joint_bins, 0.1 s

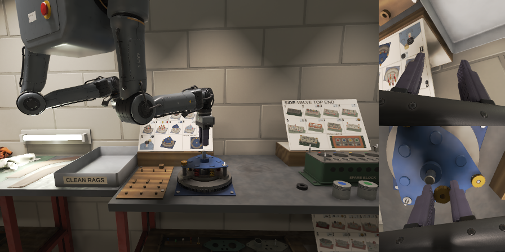R joints -5 -2 6 104 -4 -98 37, 403 -275 181, 1 1 -100, 63 77 1, 27. L joints -17 11 -20 128 36 -89 -22, 365 198 259, 32 -5 -95, 14 99 0, 52. Torso joints 672. Base. Camera -397 -722 419, 82 54 -18, 55 -84 -2

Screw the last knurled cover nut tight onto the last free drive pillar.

129 129 138 131 133 122 130 0 128 128 128 128 128 128 128 142 128 128 128 128
